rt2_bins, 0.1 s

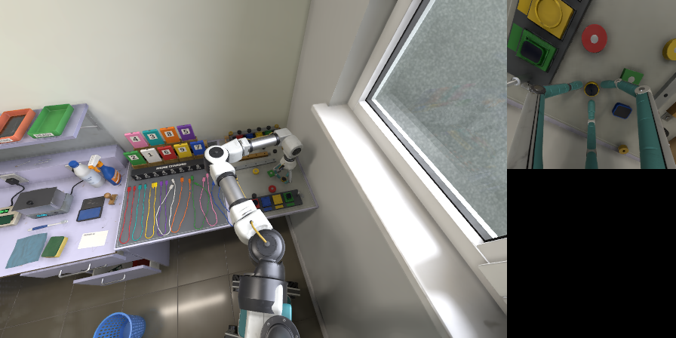R -39 -683 21, 0 -1 -100, 35 -94 1, 42, tips 0 -27 200, 24 14 199, -24 14 199. Base. Head -84 56. Camera 80 -82 997, 6 -55 -83, -99 -11 0

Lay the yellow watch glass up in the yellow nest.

0 129 128 127 128 128 128 193 128 128 128 128 128 128 128 128 128 128 128 128 128 128
